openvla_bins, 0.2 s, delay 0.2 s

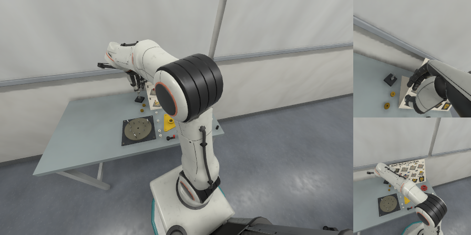R -241 -189 762, -1 64 77, 13 -76 63, 24, tips 22 45 176, 33 90 178, 9 91 177, -14 58 93, -31 56 84. Camera 664, 0 -64 -77

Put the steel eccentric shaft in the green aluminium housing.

121 123 128 130 128 122 54 128 128 128 128 128 128 128 128 128 128 128 128 128 128 128
